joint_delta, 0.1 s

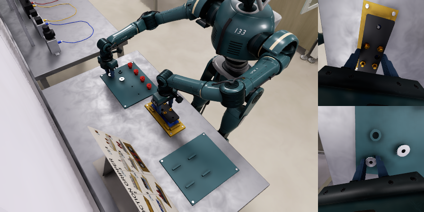R joints 55 47 -53 60 -116 87 -12, 539 -430 25, 0 -1 -100, -32 95 -1, 26. L joints 90 9 -107 84 -88 73 -16, 452 -11 77, -1 0 -100, 100 -1 -1, 56. Torso joints 453. Base. Camera 911 584 1035, -36 -51 -78, -82 58 0

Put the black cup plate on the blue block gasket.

R500500500500500500500488 L497499498498497497500487 B500500500
